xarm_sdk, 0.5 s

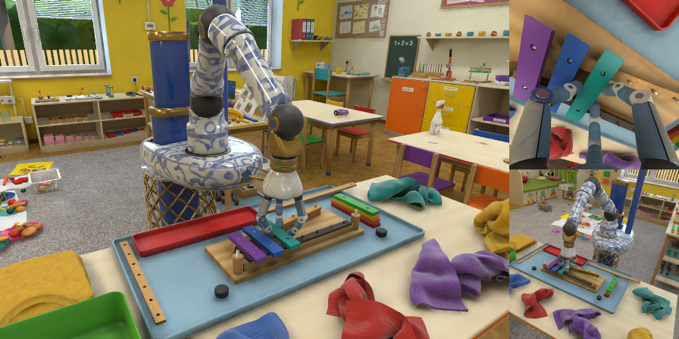R 548 -142 60, -1 -1 -100, 16 99 -1, 32, tips 0 -28 147, 18 12 146, -19 12 146. Base. Camera 1041 -669 466, -70 63 -34, 67 74 1
arm.set_servo_cartesian([547.9, -141.7, 60.1, -179.3, -0.3, 170.8])
arm.set_gripper_position(194)
arm.move_thumb(0.0, -28.1, 147.0)
arm.move_index(18.1, 12.3, 146.0)
arm.move_middle(-18.9, 12.2, 145.9)
base.move(0.0, 0.0, 0.0)

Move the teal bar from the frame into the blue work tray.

arm.set_servo_cartesian([541.4, -162.3, 92.1, -179.3, -0.3, 170.8])
arm.set_gripper_position(100)
arm.move_thumb(0.0, -22.7, 145.5)
arm.move_index(15.4, 9.1, 144.0)
arm.move_middle(-15.8, 9.2, 143.8)
base.move(-0.1, -0.1, 0.0)
